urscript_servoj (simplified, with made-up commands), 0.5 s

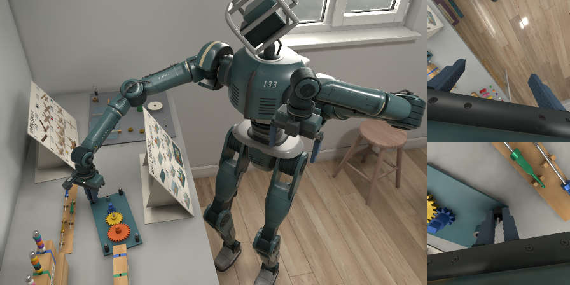R joints 74 39 -105 43 -80 64 -8, 564 -417 817, 0 0 -100, 19 -98 0, 14. L joints 139 57 -105 109 -56 107 -124, 358 260 1248, 0 0 -100, -4 100 0, 110. Torso joints 450. Base. Camera 1161 539 1932, -65 -43 -63, -57 82 2
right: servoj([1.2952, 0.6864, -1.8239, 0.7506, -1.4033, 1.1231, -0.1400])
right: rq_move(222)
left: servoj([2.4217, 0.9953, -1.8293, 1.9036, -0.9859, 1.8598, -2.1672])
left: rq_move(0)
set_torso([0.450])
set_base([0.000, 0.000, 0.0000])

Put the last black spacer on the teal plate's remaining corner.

right: servoj([1.2941, 0.6864, -1.8242, 0.7513, -1.4041, 1.1214, -0.1390])
right: rq_move(187)
